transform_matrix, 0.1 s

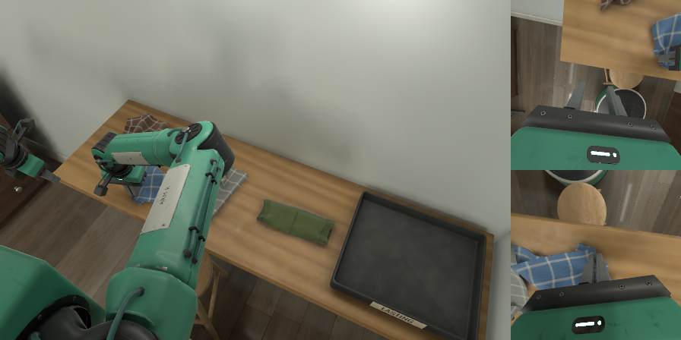R 529 146 16, 1 -1 -100, -18 98 -1, 3. L 454 348 112, 26 -5 -97, -14 -99 1, 42. Base. Camera 85 -393 927, 57 18 -80, 31 -95 0
right matrix: -0.984 -0.177 0.014 0.529 -0.177 0.984 -0.006 0.146 -0.013 -0.009 -1.000 0.016; gripper: 0.003
left matrix: 0.956 -0.143 0.257 0.454 -0.134 -0.990 -0.052 0.348 0.262 0.015 -0.965 0.112; gripper: 0.042
base: 0.000 0.000 0.000

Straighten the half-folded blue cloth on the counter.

right matrix: -0.984 -0.176 0.011 0.528 -0.176 0.984 -0.005 0.144 -0.009 -0.007 -1.000 0.012; gripper: 0.005
left matrix: 0.956 -0.143 0.256 0.454 -0.135 -0.990 -0.052 0.348 0.261 0.015 -0.965 0.112
